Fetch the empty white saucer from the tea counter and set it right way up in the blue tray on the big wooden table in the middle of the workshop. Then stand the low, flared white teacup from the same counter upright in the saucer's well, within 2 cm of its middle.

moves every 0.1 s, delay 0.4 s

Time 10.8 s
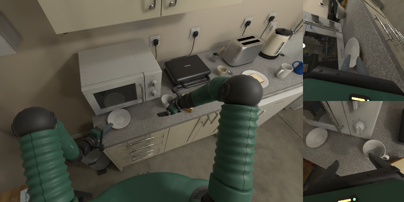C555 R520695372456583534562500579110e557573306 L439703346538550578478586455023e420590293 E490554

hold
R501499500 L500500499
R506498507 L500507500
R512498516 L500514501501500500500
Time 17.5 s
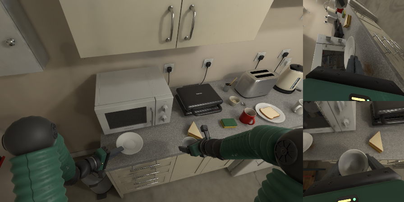C546 R549681343477583550591500542086e565556270 L461685339559549564468587463003e434574291 E500545

B483476428
B484478432
B486480437
B488482446
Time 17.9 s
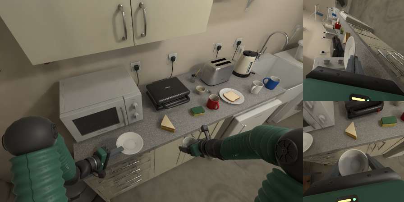C546 R548681343476583550591500542086e563556270 L460685339558550564467587463003e431574290 E500545

B490485456
B493489468
B496493481
B499498492
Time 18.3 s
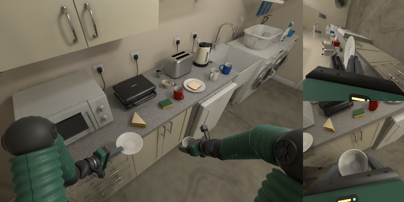C546 R547681343476583551591501542086e561556270 L459685339558550564467587463003e430574291 E500545

B500500495
B502499490
B503497483
B504496475
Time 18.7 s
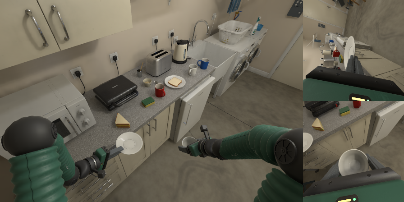C546 R547681343476583551591501542086e560556271 L459685340558550565467587463003e429574291 E500545

B504494468
B505493462
B506493456
B506493450
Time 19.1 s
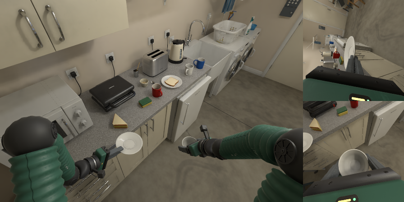C546 R549681343477583551591500542086e564556270 L460685339559549564467587463003e433574291 E500545

B507492444
B508491439
B509490435
B509489431
